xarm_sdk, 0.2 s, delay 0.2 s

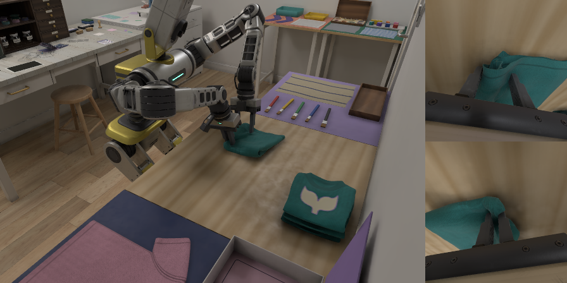R 356 -43 24, 19 23 -95, -98 8 -17, 10. L 369 67 22, 14 -27 -95, 98 -7 16, 50. Base. Camera 725 -919 660, -37 74 -56, 89 45 1
right.set_servo_cartesian([355.6, -42.7, 23.7, -169.7, 14.1, -92.4])
right.set_gripper_position(77)
left.set_servo_cartesian([368.6, 66.5, 21.8, 170.4, 14.6, 83.5])
left.set_gripper_position(383)
base.move(0.0, 0.0, 0.0)

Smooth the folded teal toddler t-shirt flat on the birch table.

right.set_servo_cartesian([349.5, -42.7, 21.5, -169.7, 14.1, -92.4])
right.set_gripper_position(423)
left.set_servo_cartesian([362.3, 66.6, 21.5, 170.4, 14.5, 83.6])
left.set_gripper_position(423)
